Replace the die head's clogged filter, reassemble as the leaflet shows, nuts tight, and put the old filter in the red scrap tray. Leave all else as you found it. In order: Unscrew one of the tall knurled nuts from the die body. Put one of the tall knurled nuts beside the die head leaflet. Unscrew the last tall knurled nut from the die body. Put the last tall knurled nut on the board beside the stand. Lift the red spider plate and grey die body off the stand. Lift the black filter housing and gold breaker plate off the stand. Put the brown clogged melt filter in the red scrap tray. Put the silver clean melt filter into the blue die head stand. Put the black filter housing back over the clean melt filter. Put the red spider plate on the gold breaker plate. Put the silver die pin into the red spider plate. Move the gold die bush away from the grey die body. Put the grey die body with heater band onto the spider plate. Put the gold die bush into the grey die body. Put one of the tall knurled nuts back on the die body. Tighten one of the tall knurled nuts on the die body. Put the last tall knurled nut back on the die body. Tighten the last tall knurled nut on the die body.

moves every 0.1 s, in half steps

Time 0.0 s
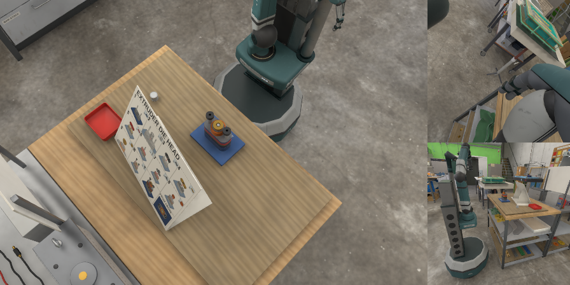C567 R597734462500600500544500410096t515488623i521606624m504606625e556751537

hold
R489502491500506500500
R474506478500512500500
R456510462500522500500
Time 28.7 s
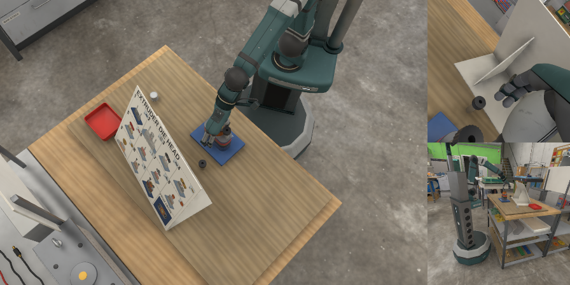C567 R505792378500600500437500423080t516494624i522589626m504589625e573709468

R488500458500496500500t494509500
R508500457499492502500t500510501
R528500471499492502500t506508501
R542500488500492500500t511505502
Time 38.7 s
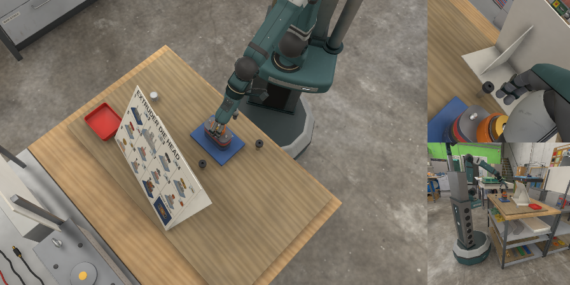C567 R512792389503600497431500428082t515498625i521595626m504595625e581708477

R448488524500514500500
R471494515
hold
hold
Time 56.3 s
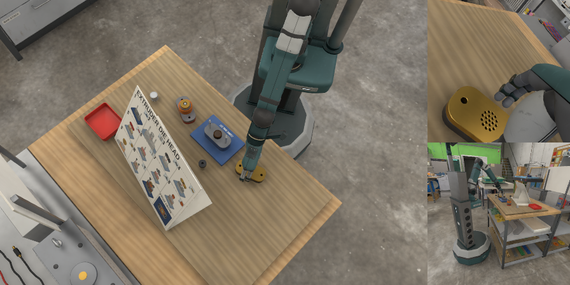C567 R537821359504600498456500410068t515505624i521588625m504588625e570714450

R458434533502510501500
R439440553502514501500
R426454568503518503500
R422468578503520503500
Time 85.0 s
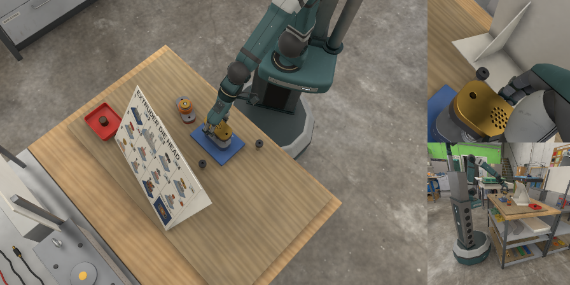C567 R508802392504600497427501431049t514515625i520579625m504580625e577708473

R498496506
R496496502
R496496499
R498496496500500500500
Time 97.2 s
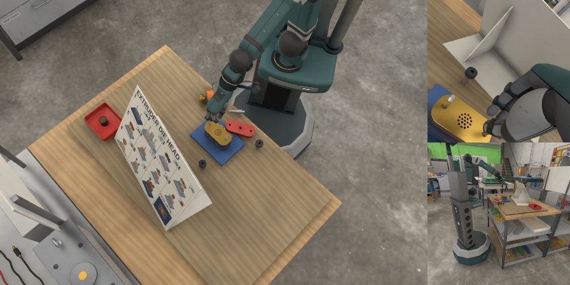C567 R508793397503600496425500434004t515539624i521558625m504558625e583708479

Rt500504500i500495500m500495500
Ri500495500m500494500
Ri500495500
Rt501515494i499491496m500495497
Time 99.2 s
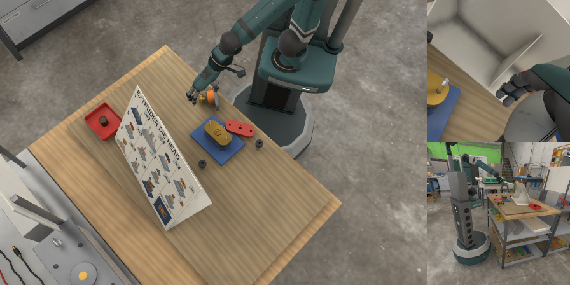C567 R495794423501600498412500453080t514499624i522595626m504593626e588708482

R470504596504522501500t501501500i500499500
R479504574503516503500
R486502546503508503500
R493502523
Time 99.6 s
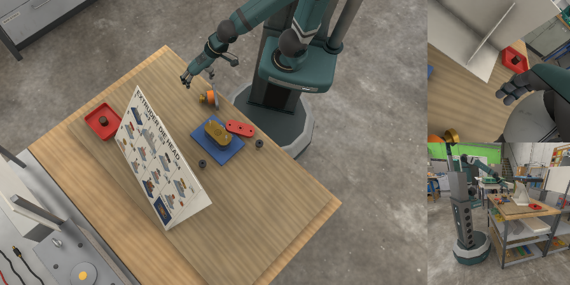C567 R490795437500600499407500463080t515499624i522594626m504594626e591708482

hold
hold
hold
hold
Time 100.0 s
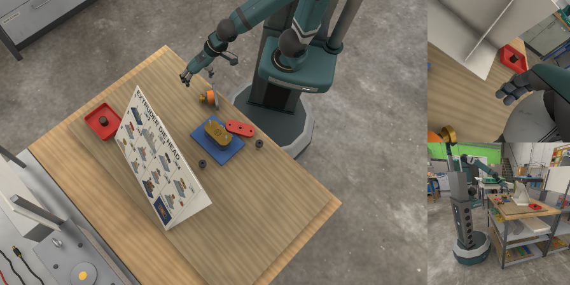C567 R490795439500600500407500464080t515499624i522594626m504594626e591708482

R483508501503502490500
R467518501507504480500
R451526502511506472500
R444528504512506468500
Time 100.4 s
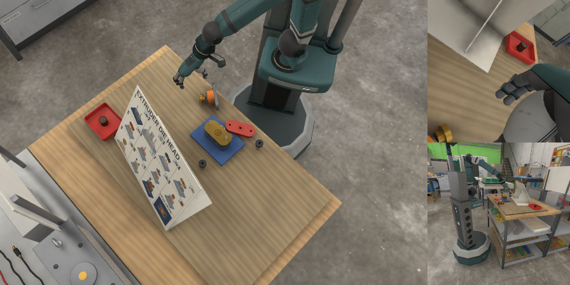C567 R483799439515599505407516467080t515500624i522594626m504595626e580708478

R439528506512506465500
R437530506512506465500
R438530510512506465500
R440530512510506467500
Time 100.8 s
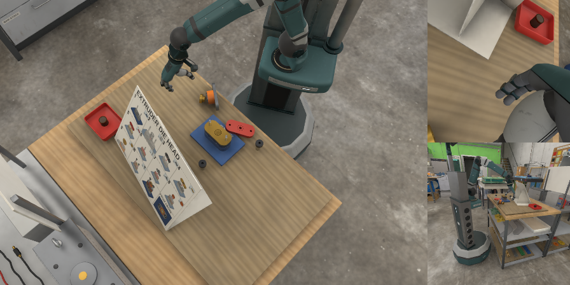C567 R471805441541590513414543474080t515500624i522594626m504595626e556712470

R450526509508506472500
R464522508507504480500
R482512506503502490500
hold
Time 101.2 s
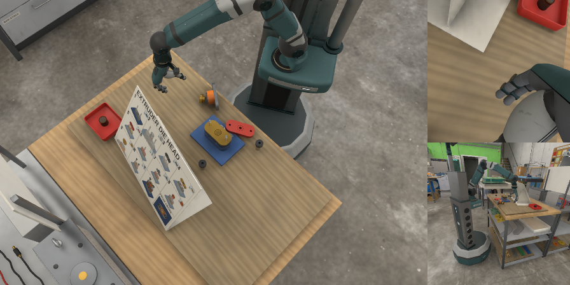C567 R465808442553584515419555478080t515500624i522594626m504595626e541720467

R500498500500500500500
hold
hold
hold
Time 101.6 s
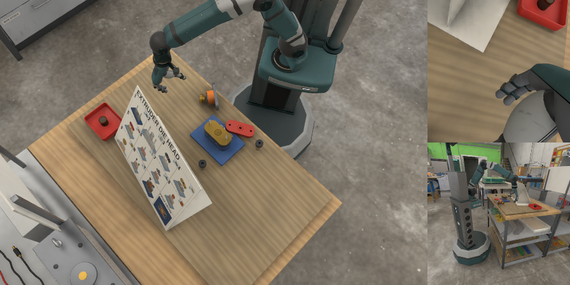C567 R465808442553584515419555478080t515500624i522594626m504595626e541720467

R500500497 B499500500
R498500493 B497500500
R498500490 B495500500
R496500486 B493500499
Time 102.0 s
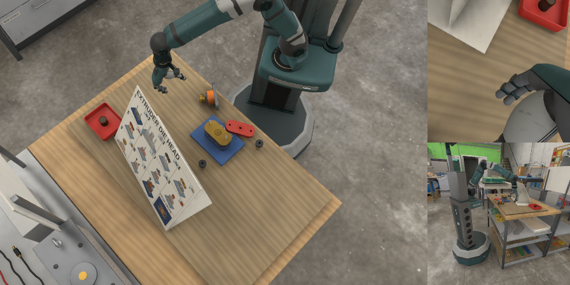C567 R465808441553584515419555477080t515500624i522594626m504595626e541720467

R493500486 B491500498
R493500483500502500500 B489500497
R493500481 B487500496
R491500477 B486500496
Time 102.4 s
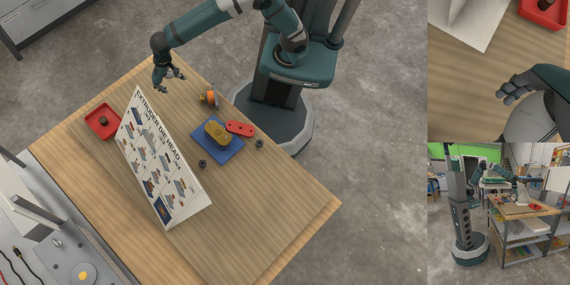C567 R465808442553584514419555478080t515500624i522594626m504595626e540721470

R491500474 B485500496
R491500471 B485500496
R492500469500500500500 B484500496
R491500471 B484500496
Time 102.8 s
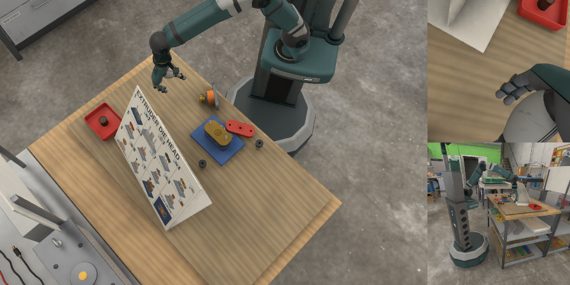C567 R465808442553584514420555477080t515500624i522594626m504595626e540723474

R491500471 B484500496
R492500469 B484500496
R492500469 B484501496
R494500474 B486501496
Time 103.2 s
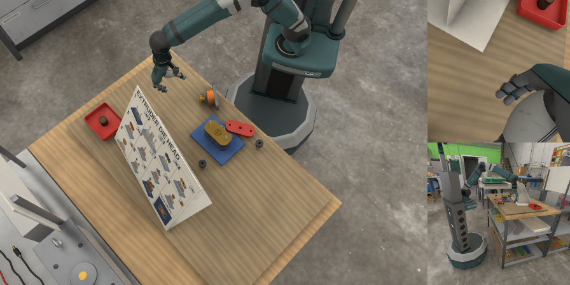C567 R465808443553584514419555478080t515500624i522594626m504595626e539726477

R494500476 B487501497
R495500475500500500500 B488501498
R496498478 B490501499
R497500482 B492501500
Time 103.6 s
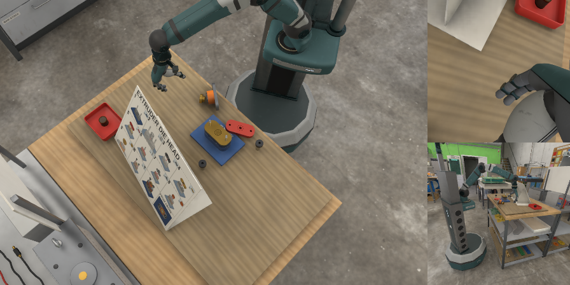C567 R464808443553584513419555478080t515500624i522594626m504595626e538728480

R499502483 B493501501
R502500489500498500500 B495501501
R501500493
hold
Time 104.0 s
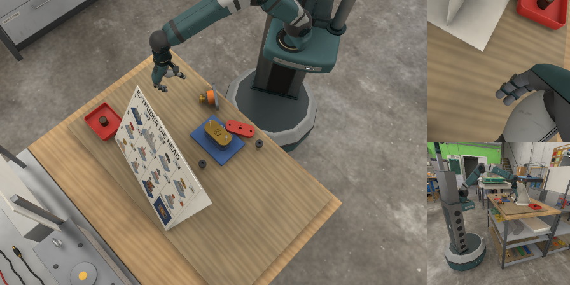C567 R465808443553583514420555477080t515500624i522594626m504595626e538729481

R500500497
hold
hold
hold
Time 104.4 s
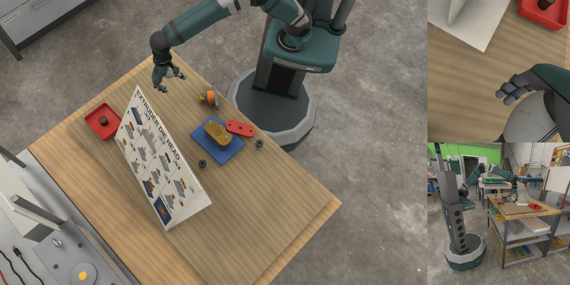C567 R465808442553584514420555477080t515500624i522594626m504595626e538729481

R499500502
hold
R500500503
hold
hold
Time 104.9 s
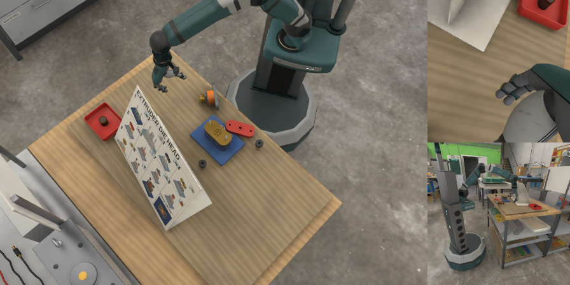C567 R465808443553584514420555477080t515500624i522594626m504595626e539729481

R520500496499496504500t500502500 B500500500
R542502488496488507500t500506501i499497501m500499500
R569502481495480512500t500501500i500499500
R587504475494476516500t500499500
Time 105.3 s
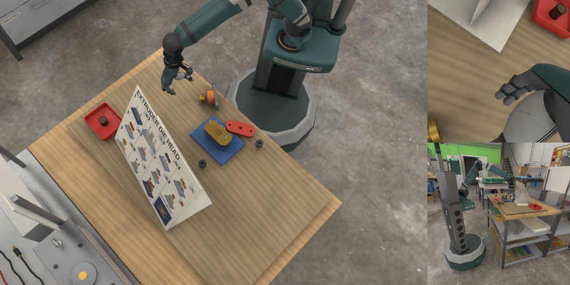C567 R475809440546587517419549467075t515503625i521592626m504594626e546723482

R594504473491472519500i500501499
R594504473491470519500
R589504474491472519500
R584504472491472519500
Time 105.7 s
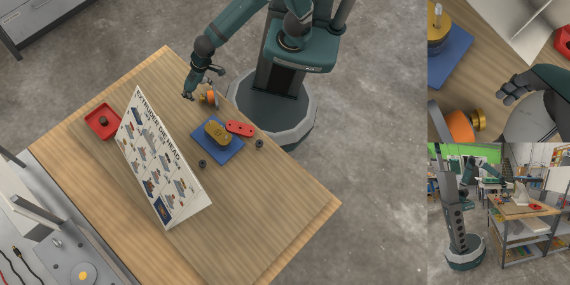C567 R494810435528594519422534448078t515501624i521593625m504594626e564714487

R580504471491470519500
R573506470491470519500
R569506469490472521500
R566504467489472519500
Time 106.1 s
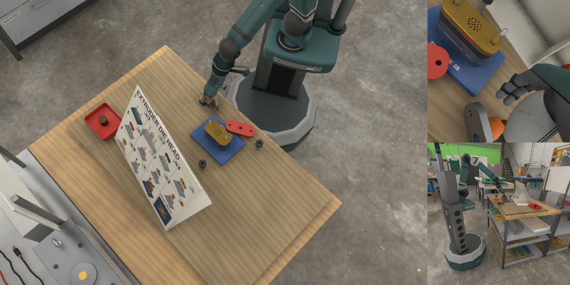C567 R508812429510598517432519430078t515501624i521593625m504594626e576710492

R563504464490472518500
R558506460490472518500
R553508456489472519500
R552506455489472519500
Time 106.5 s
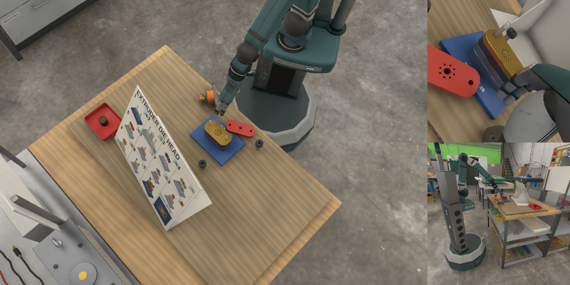C567 R519813421493599510446504416078t515501624i521593625m504594626e582708496

R549508452489472519500
R546508447487472521500
R542508442487472521500
R541508440487474518500
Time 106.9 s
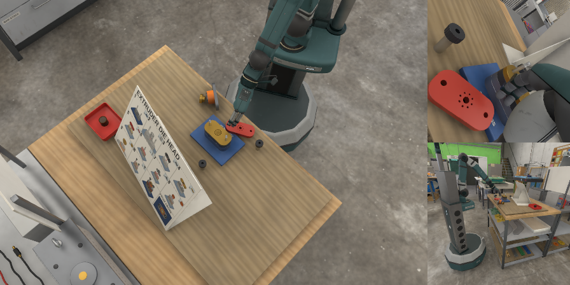C567 R527814410477597498465490407078t515501624i521593625m504594626e583708495

R534508448490480515500
R525506461491484511500
R514502478
hold
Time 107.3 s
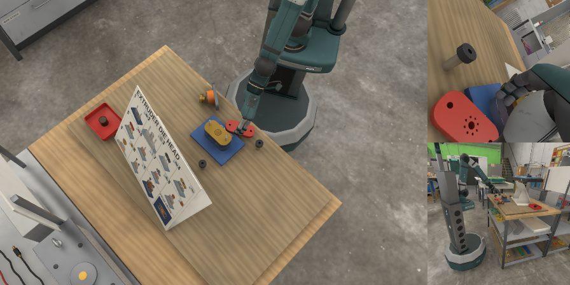C567 R530815403471595491475483405078t515501624i521593625m504594626e582709492

R503500497
hold
hold
hold
R500522500499500502500t500505500i500494500m500496499
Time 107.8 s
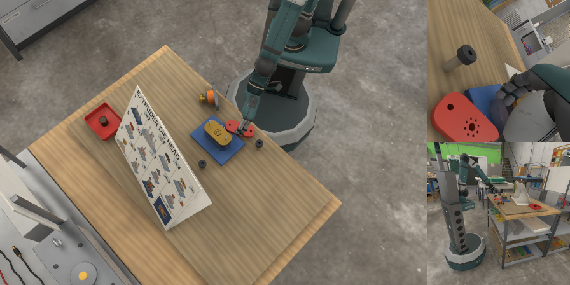C567 R531815402471595491475483405078t515501624i521593625m504594626e582709491

R498542499
R498550499499498502500i500494500m500495500
R498544499t500504500i500494500m500495500
R500528500499500502500t500504500i500494500m500495500
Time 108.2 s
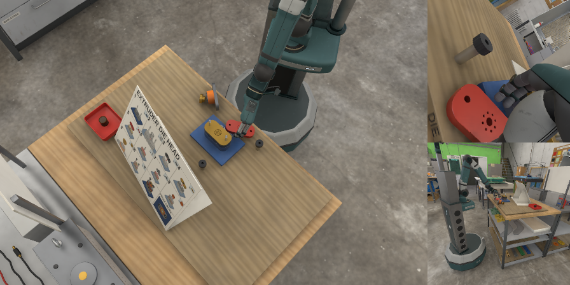C567 R530824402470595490475482405067t515505624i521586625m504588625e578711484

R500510500499500502500t500504500i500494500m500495500
Rt500504500i500495500m500495500
Rt500504500i500495500m500495500
Rt500504500i500500501m500495500
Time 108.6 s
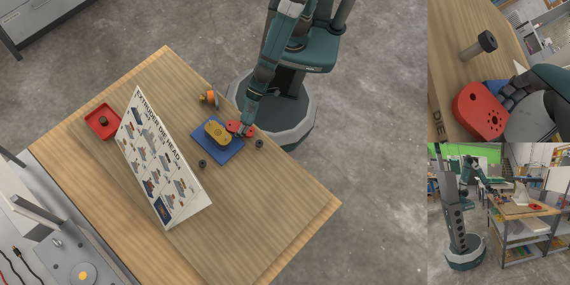C567 R530826402470595489476481405056t515510624i521581625m504582625e578711483

Rt500504500i500501500m500495500
Rt500504500m501500500
Rt500505500i500496500m500498500
Rt501518498i500487499m500494499
Rt502530494i500479497m500489498
Rt502533492i499478495m500487497
Rt502535491i499476495m500486497
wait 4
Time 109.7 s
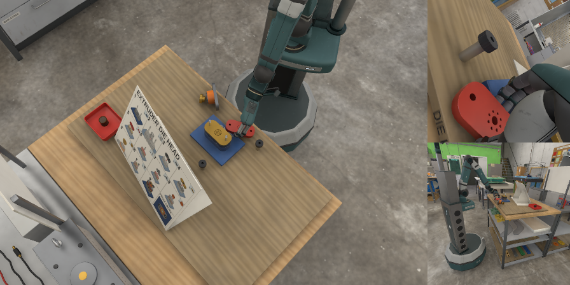C567 R530826402470595489476481405050t515515625i521579625m504580625e578711483

R499486502
R500472500
R503454500
R506438502500502497500
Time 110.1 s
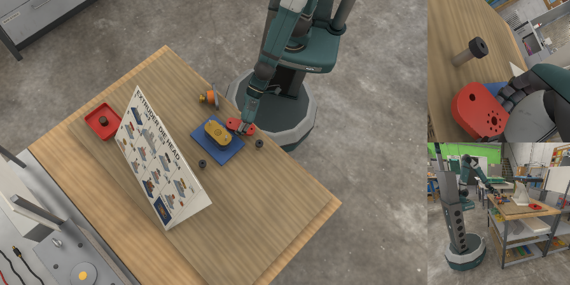C567 R531820402470595489476482405050t515514625i521579626m504579625e580710487

R519424506499504492500
R530418505500508484500
R533432486500512476500
R530450460501514472500
